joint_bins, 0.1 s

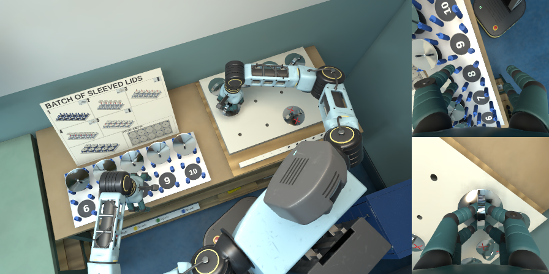R joints 57 48 -65 101 69 -93 35, 473 -214 909, 0 1 -100, 97 23 0, 0, tips 19 -3 130, 19 7 130, -19 5 130, -19 -5 130. L joints 58 69 -63 116 88 -87 3, 405 256 952, -7 -17 -98, -75 65 -6, 87, tips 18 52 131, 19 -51 132, -19 -52 132, -19 52 131. Torso joints 732. Base. Camera 102 237 2057, 27 -24 -93, -66 -75 0

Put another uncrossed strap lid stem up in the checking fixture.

123 132 136 130 140 138 127 0 128 128 128 128 128 128 128 128 128 128 128 128 125 125 132 120 143 133 126 200 128 128 128 128 128 128 128 128 128 128 128 128 128 128 128 128
